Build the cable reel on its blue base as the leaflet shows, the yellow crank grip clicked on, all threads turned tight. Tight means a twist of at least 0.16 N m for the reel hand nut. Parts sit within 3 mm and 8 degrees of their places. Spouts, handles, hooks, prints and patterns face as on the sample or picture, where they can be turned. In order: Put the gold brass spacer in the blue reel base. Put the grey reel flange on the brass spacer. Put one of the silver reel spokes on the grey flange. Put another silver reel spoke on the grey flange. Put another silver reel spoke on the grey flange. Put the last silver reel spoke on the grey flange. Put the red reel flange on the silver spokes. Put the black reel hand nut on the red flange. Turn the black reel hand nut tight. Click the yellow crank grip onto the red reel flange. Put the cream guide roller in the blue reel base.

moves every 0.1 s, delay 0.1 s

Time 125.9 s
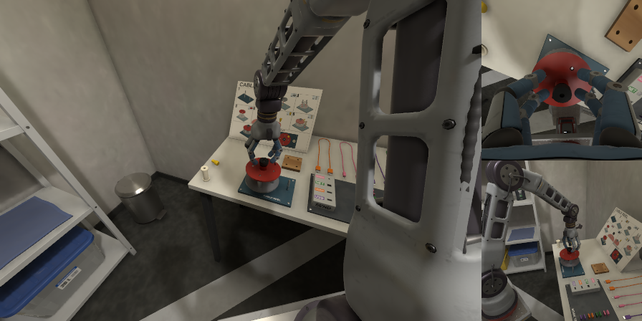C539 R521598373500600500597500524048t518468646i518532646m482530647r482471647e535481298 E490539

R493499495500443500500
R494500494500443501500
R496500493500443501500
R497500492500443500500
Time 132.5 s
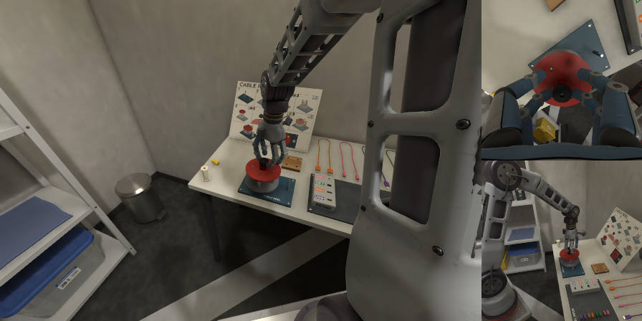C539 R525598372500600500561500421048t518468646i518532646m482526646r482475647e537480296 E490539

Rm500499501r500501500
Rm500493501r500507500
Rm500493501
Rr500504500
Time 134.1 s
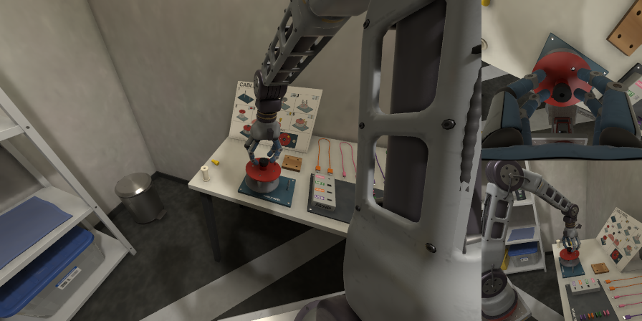C539 R520598373500600500596500527048t518468646i518532646m482528646r482472646e535481298 E490539

R498500499500484500500
R499500499500494500500
R500500500
hold
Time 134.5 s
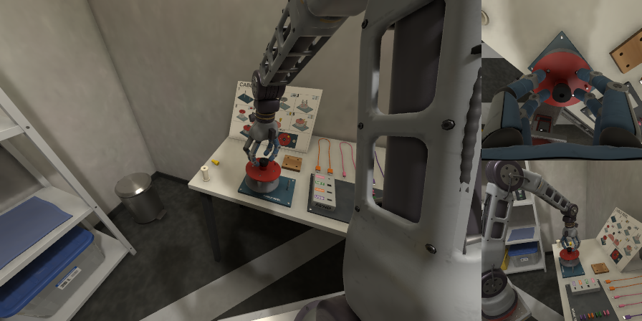C539 R519599373500600500589500547048t518468646i518532646m482528646r482472646e535481298 E490539

Rm500491500r500509500
Rm500490500r500510500
hold
Rm500493500r500508500
Rm500490500r500512499
Rm500486498r500516497
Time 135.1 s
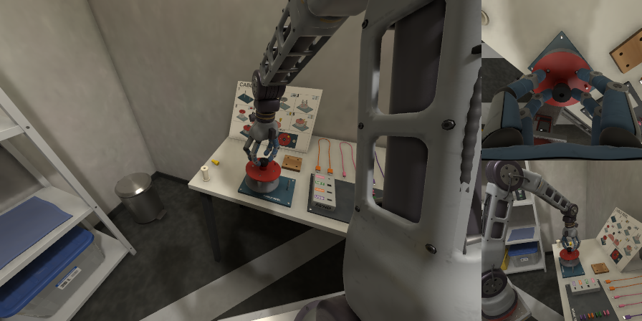C539 R520598373500600500589500546048t518468646i518532646m482522647r482477647e535481298 E490539

Rm500483496r500519495
Rm500480494r500522492
Rm500478491r500524490
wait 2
R501501501500510500500
R503501501500520500500
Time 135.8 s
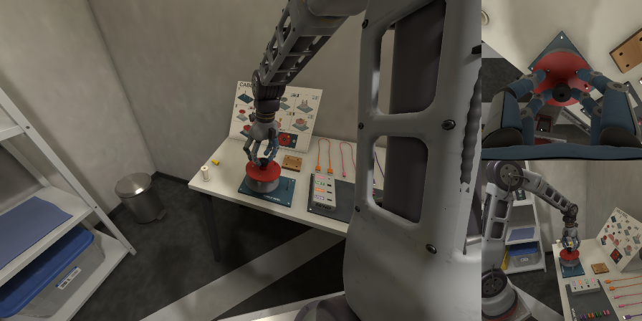C539 R520598373500600500589500546048t518468646i518532646m482521648r482479648e535481298 E490539

R504501501500525500500m500495498r500504498
R504500501501525500500m500492497r500507497
R502500501501517500500m500489495r500511495
Rm500485494r500516494
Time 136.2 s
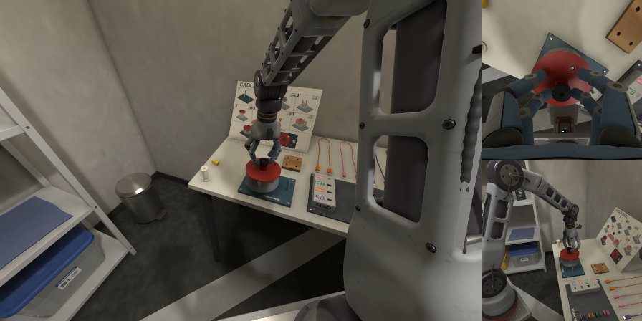C539 R521598373500600500599500514048t518468646i518532646m482522648r482477648e535481298 E490539

Rm500482492r500520492
Rm500478492r500523492
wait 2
Rm500514500r500486500
Rm500519499r500481499
hold
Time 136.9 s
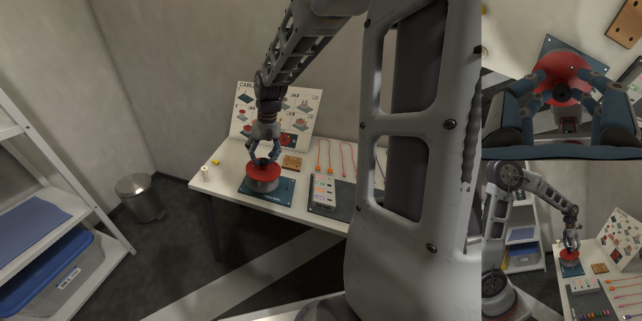C539 R521599373500600500599500511048t518468646i518532646m482523647r482477647e536481298 E490539

Rr500490499
Rm500499500r500502500
Rm500494501r500506501
hold
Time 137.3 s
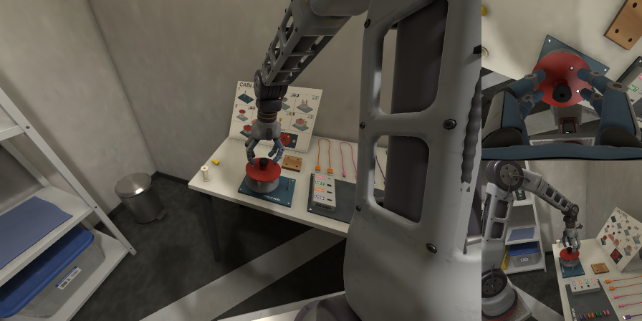C539 R521598374500600500599500511048t518468646i518532646m482539646r482461646e536481298 E490539

hold
Rm500498500r500502500
hold
hold
R499495500500494500500t500503500i500497500m500496500r500504500
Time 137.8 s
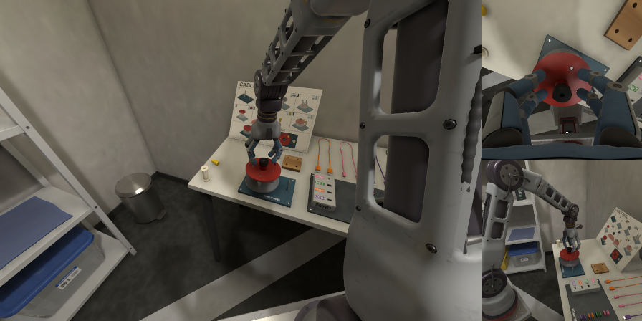C539 R521598374500600500599500512048t518468646i518532646m482533647r482467647e536481298 E490539

R497490500500488500500t500504500i500495500m500495500r500505500
R492488502500481500500t500504500m500495500r500506500
R487490505500476500500t500504500i500495500m500495500r500506500
R482496507499468500500t500504499i500493498m500493498r500507498
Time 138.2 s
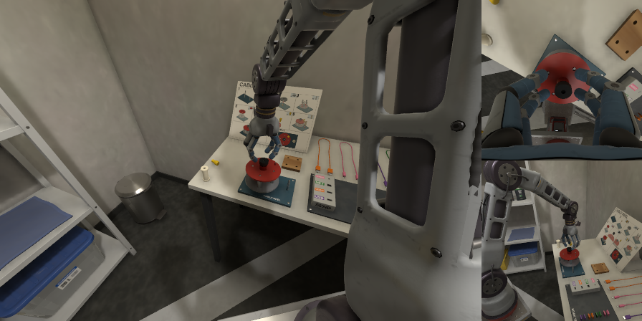C539 R519595374500600500595500531040t518472646i518527646m482529647r482472647e535481296 E490539

R478502509500461500500t500521493i500470489m500470488r500530488
R474507509500454500500t500501500i500500501m500498500r500501500
R473509509500450500500t500510498i500486496m500485496r500514496
R473512508500448500500t500490504i500515505m500514505r500485505
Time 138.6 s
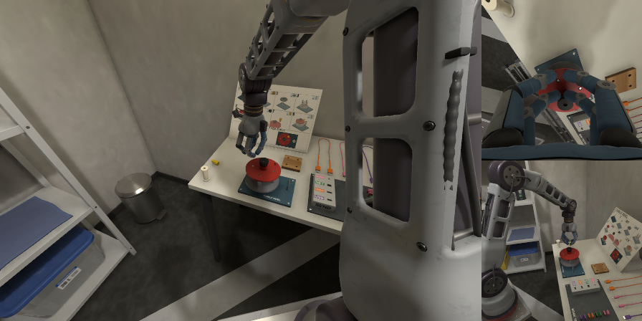C539 R509596378500600500562500579015t518482644i518513644m482513643r482487643e532483300 E490539

R475512507500448501500t500494502
R476511507500448501500
R478512507500448500500i500505501
R479512507500447500500
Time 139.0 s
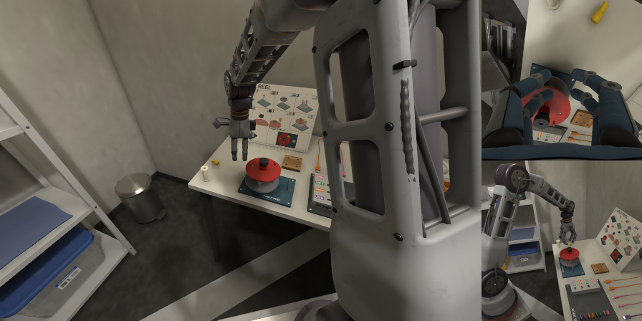C539 R499600381500600500492500600031t518476646i518524647m482523646r482477646e526486305 E490539

R481512507500447500500
R482511508500447501500
R483511509500448501500
R484512511500448500500
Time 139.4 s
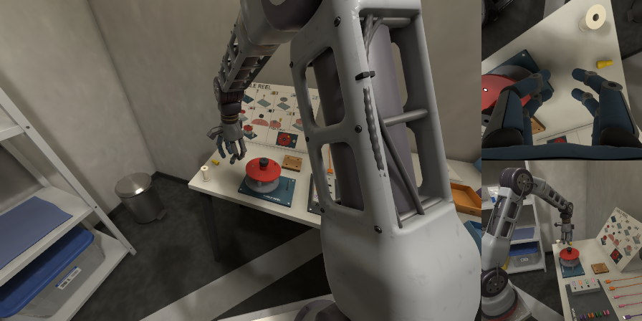C539 R491605384500600500425500567032t518476646i518524647m482524646r482476646e521491310 E490539

R485512512500447500500
R486512513500447500500
R486512514500448500500
R485512516501448501500
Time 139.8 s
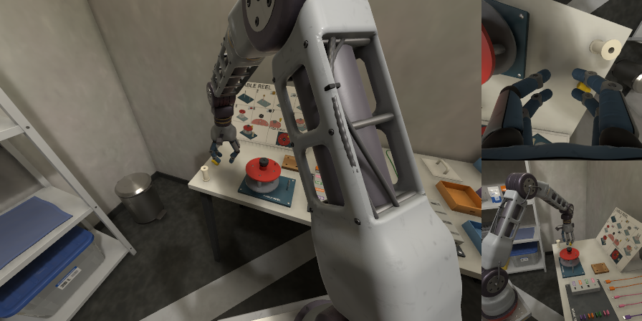C539 R485610389500600500400500498032t518476646i518524647m482524646r482476646e517496316 E490539

R486512516500450501500
R489512514500456500500
R491512512501463500500
R495510509501472500500
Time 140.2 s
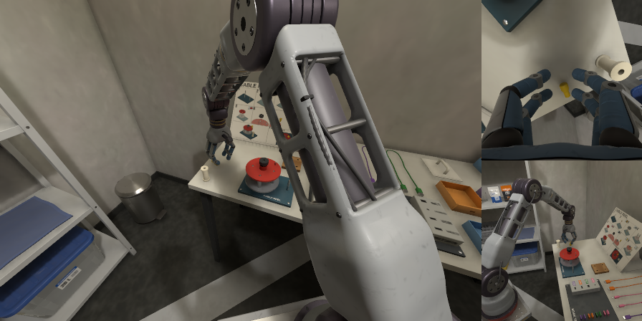C539 R480615395500600499423500436032t518476646i518524647m482524646r482476646e513502322 E490539

R498509505500480500500
R499505503500489500500
hold
R500500500
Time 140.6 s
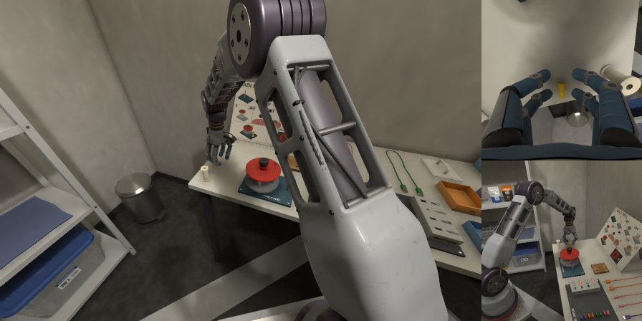C539 R478618398500600500442500419032t518476646i518524647m482524646r482476646e512506325 E490539

hold
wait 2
R500503500
R499507501
R498514501
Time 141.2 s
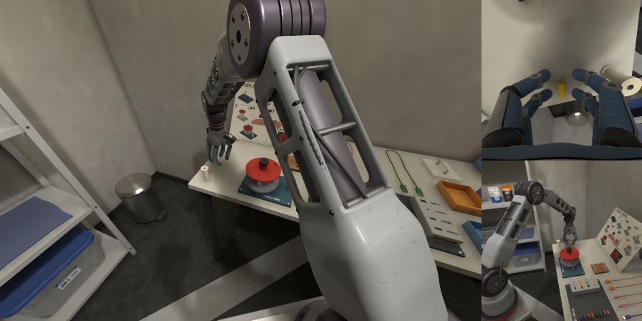C539 R478619398500600500441500419032t518476646i518524647m482524646r482476646e511506325 E490539

R498517501
R499515501
R500511501
hold
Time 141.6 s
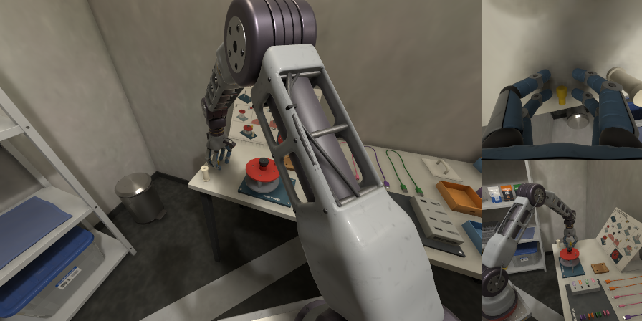C539 R478625398500600500441500419032t518476646i518524647m482524646r482476646e510509327 E490539

hold
hold
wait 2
R499500501
hold
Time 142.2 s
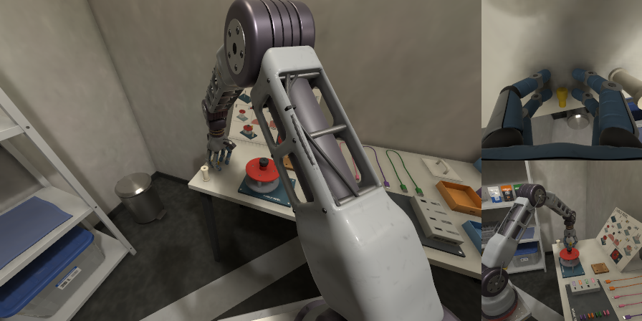C539 R478626398500600500441500419032t518476646i518524647m482524646r482476646e510509327 E490539

hold
hold
Rm500487500r500513500
hold
Rm500489500
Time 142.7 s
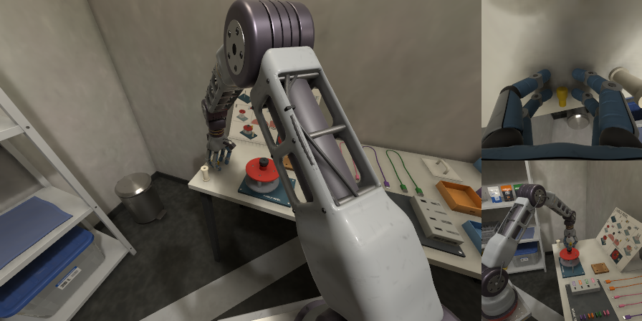C539 R478626398500600500441500419032t518476646i518524647m482522646r482478647e510510328 E490539

Rm500493500r500507500
Rm500489498r500511498
Rm500485497r500516497
Rm500481494r500519494
Rm500478492r500522491
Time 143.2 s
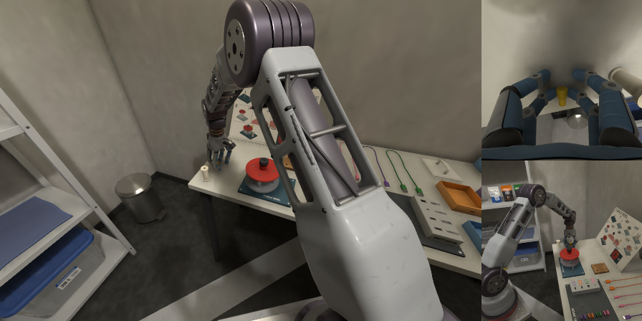C539 R478626398500600500441500419032t518476646i518524647m482516649r482484649e510509327 E490539

Rm500475488r500524489
Rm500474488
hold
hold
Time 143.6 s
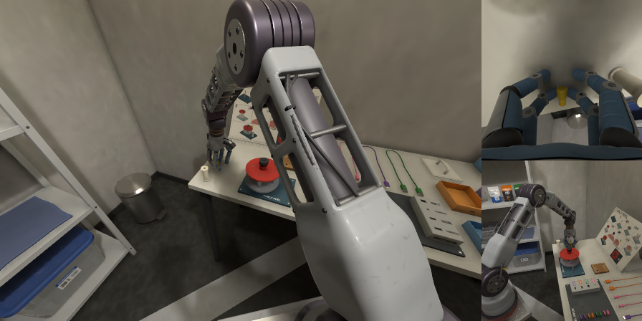C539 R478625398500600500441500419032t518476646i518524647m482515649r482485649e510509327 E490539

R499496499499502499500
R500490498498504498500
R504485495496509495500
R509482491494514493500
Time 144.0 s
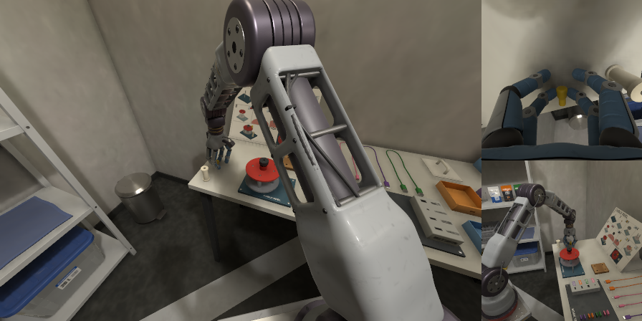C539 R478623398502600498438500422032t518476646i518524647m482515649r482485649e510509327 E490539

R513480487490521490500
R516479485486527488500
R517480486483530488500
R517480487482530490500
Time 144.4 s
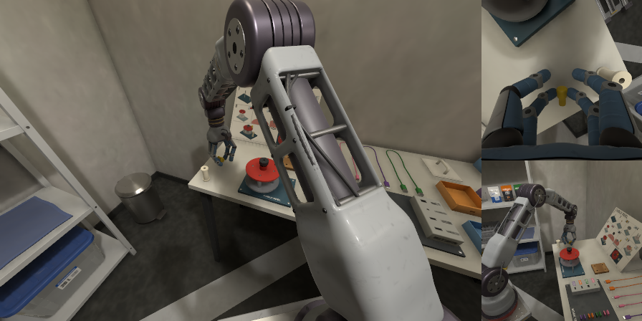C539 R484614392513597480416500445032t518476646i518524647m482515649r482485649e510509327 E490539

R517481488481529493500
R518481490481529495500
R519482493481528497500
R519483494481527498500
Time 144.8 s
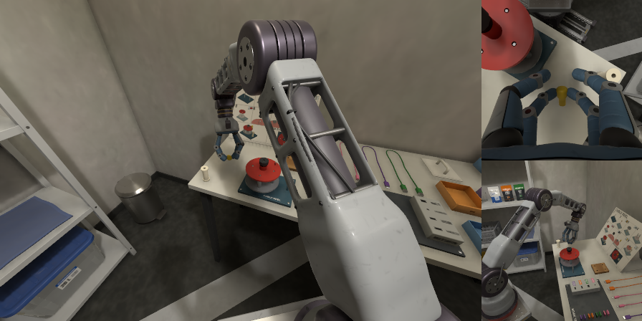C539 R491606386507587451401500485032t518476646i518524647m482515649r482485649e514515334 E490539

R520484495481526500500
R520484495482526502500
R522486496483526504500
R523486496484525505500
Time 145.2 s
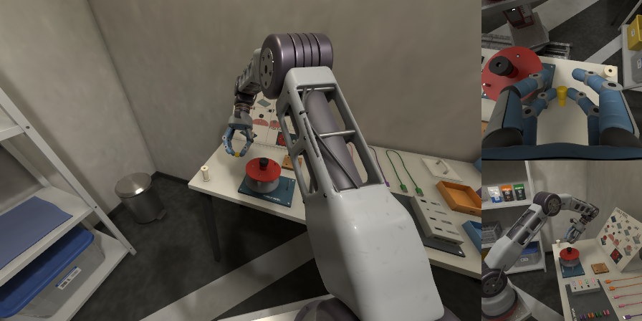C539 R498599383484571432403500523032t518476646i518524647m482515649r482485649e525519340 E490539

R524487497485524506500
R524487496485524508500
R525488496486524509500
R525488496487524510500
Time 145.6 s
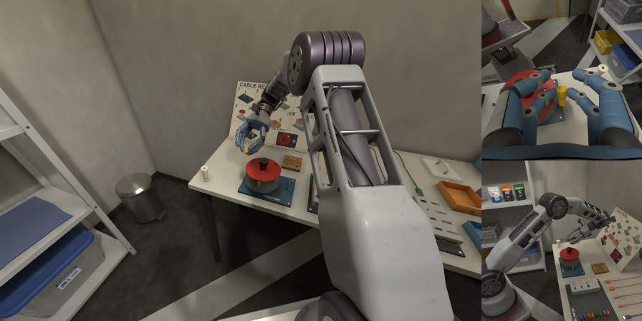C539 R507593382453553430417500556032t518476646i518524647m482515649r482485649e539518341 E490539

R526489495489523510500
R527490494490522511500
R527491493491522512500
R528492493491522513500
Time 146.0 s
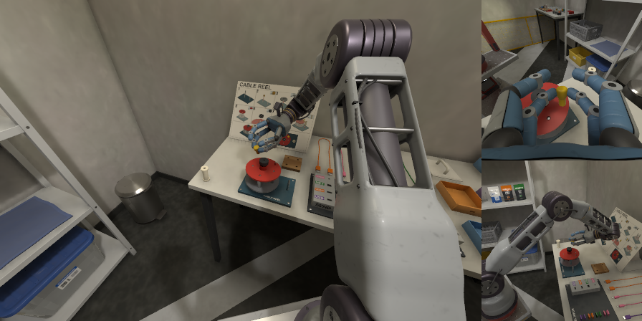C539 R517588380425533443440500580032t518476646i518524647m482515649r482485649e553514338 E490539

R529494491492522513500
R529497490494522513500
R527501490496521513500
R524506491496519512500
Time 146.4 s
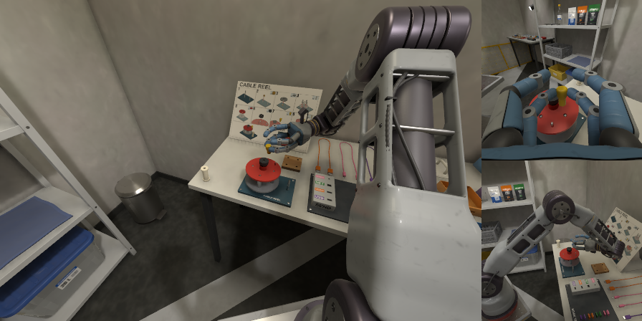C539 R528585377406512469469500595032t518476646i518524647m482515649r482485649e566511333 E490539

R519512492497517511500
R514516493498516511500
R509516495499513509500
R505512497500510506500
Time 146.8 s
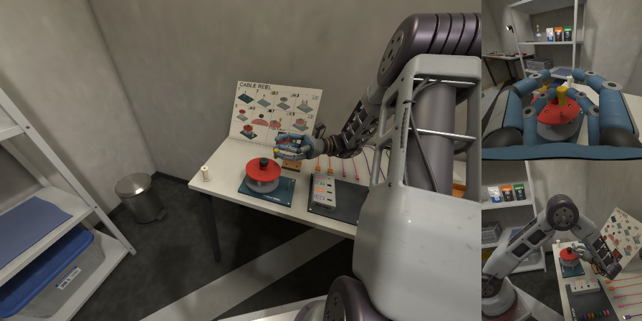C539 R535589374400495493493500600032t518476646i518524647m482515649r482485649e577513331 E490539

hold
hold
R500500500500500500500
hold
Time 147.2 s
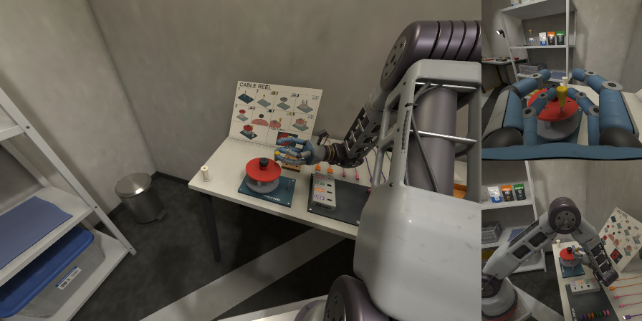C539 R536591374400492499499500600032t518476646i518524647m482515649r482485649e579515332 E490539

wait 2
R500502500
R500504499500500501500
R500506499499500502500
R500507499
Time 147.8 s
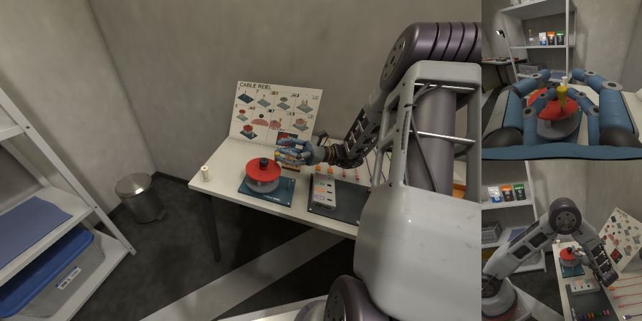C539 R536592374400491500499500600032t518476646i518524647m482515649r482485649e580516332 E490539

R500507500
R500505500
hold
hold
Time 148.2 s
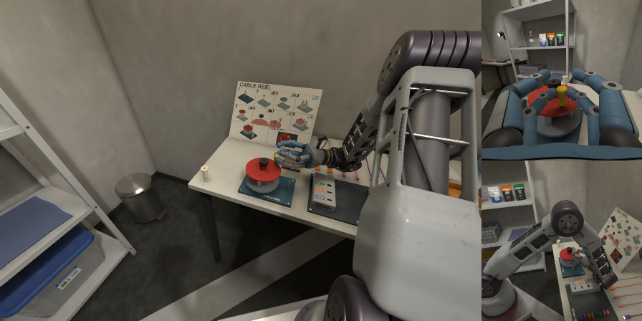C539 R536595374401490500500501600032t518476646i518524647m482515649r482485649e580518334 E490539

hold
R500502500
R500503500
R500505500
R500506500
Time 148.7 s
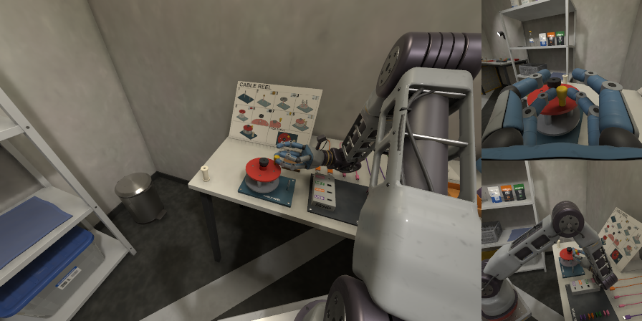C539 R536596374401490500499501600032t518476646i518524647m482515649r482485649e581519334 E490539

R500507500
R500507500
R500507500
R500507500
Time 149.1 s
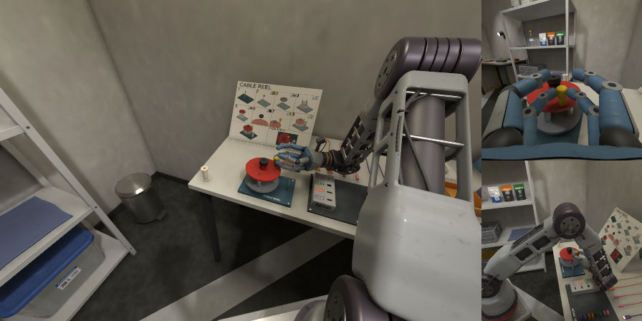C539 R536598374401489500499501600032t518476646i518524647m482515649r482485649e581520335 E490539

hold
hold
hold
R500502500
R500500500
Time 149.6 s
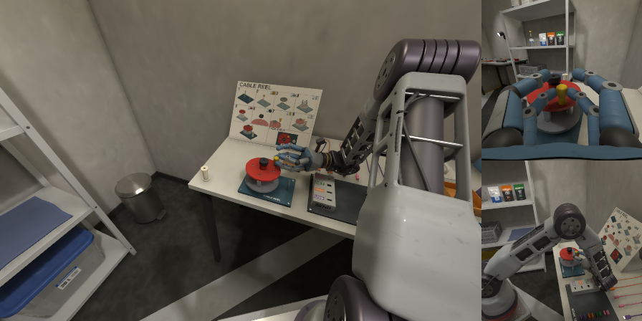C539 R536598374401489500499501600032t518476646i518524647m482515649r482485649e581521336 E490539

R500498500
R500496500
hold
hold
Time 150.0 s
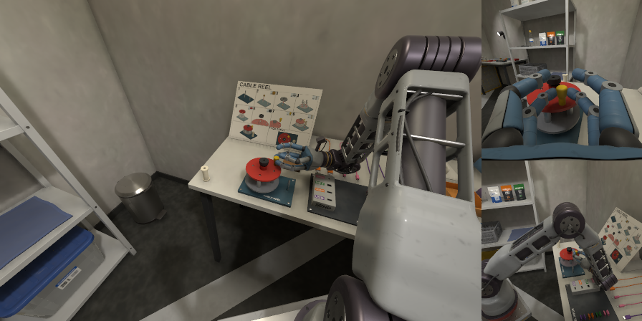C539 R536597374401490500499501600032t518476646i518524647m482515649r482485649e581520335 E490539

hold
R500499500
hold
hold
hold
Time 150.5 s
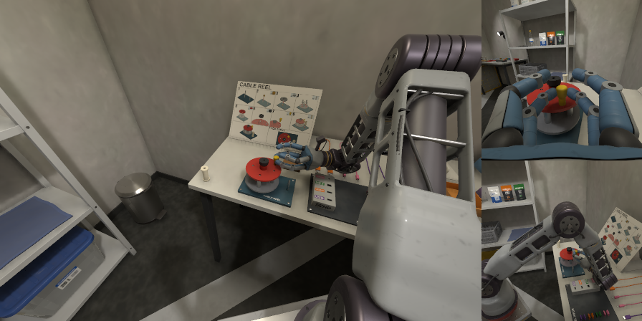C539 R536597374401490500499501600032t518476646i518524647m482515649r482485649e581519334 E490539

hold
R501499500
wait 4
R501501500
R500503500
R500503501
R499502502
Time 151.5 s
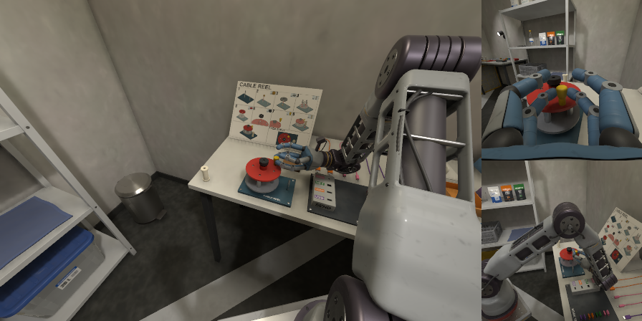C539 R536597374401490500500501600032t518476646i518524647m482515649r482485649e581520335 E490539

hold
hold
hold
Rm500513500r500490500
Rm500517499r500484500
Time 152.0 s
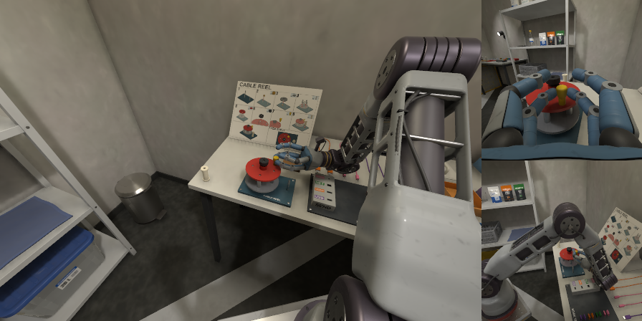C539 R536597374401490499499501600032t518476646i518524647m482515649r482485649e581520335 E490539

Rr500483500
Rm500509500r500490500
Rm500499500r500501499
Rm500495499r500506498
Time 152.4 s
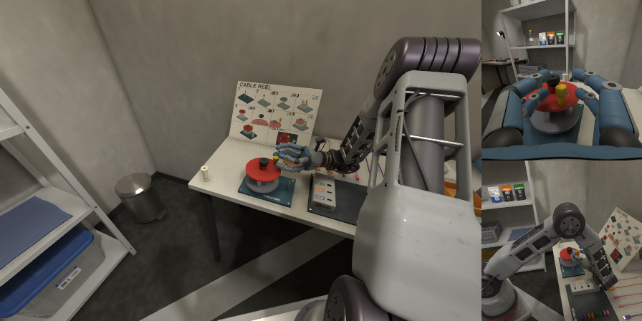C539 R536598374401490500499501600032t518476646i518524647m482530648r482469649e581520335 E490539

Rm500495499
hold
hold
R500494500t500496500i500504500m500502499r500497499
R499488500t500495500i500505500m500503500r500496500
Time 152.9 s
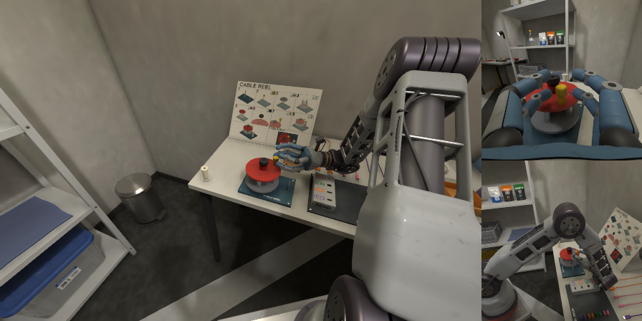C539 R536598374401490500499501600032t518476646i518524647m482525647r482475647e581520335 E490539

R495482500500500499500
R489480500500501497500m500502500
R479481500500504492500r500499500
R469486501500507487500
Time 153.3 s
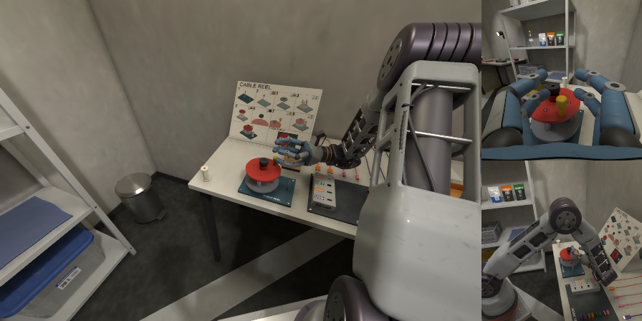C539 R534591374400492500500501600042t518471646i518529647m482528647r482471647e578514332 E490539

R460492501499509482500
R456498500498510478500
R454502500497511477500
R453505501496512477500
